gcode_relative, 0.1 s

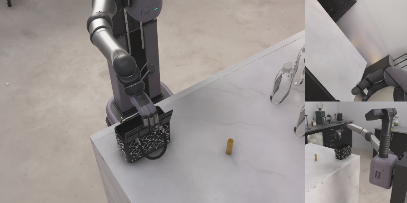R 698 -332 1170, 14 0 -99, 99 -1 14, 22, tips 12 16 105, 12 63 105, 5 37 62, -8 34 55. Camera 1461 -714 2324, -56 29 -77, 51 86 -5

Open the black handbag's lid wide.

G91 G1 X0.0 Y0.0 Z0.0 A0.0 B0.0 C0.0 S21.9
